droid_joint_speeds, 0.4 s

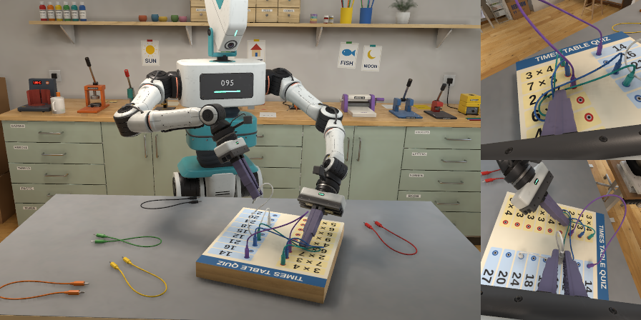R joints 74 26 -70 84 -113 66 -1, 625 -31 187, 42 39 -82, 80 -58 14, 10. L joints 69 21 -87 45 -63 29 -48, 732 79 67, 53 -58 -62, -74 -68 0, 0. Torso joints 377. Base. Camera 1744 -385 660, -92 25 -30, 26 97 1

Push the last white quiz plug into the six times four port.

[-0.40, -0.38, 0.12, -0.66, -0.17, -1.00, -0.09, 1.00, 0.00, 0.00, 0.00, 0.00, 0.00, 0.00, 0.00, 1.00, 0.000, 0.000, 0.000, 0.000]
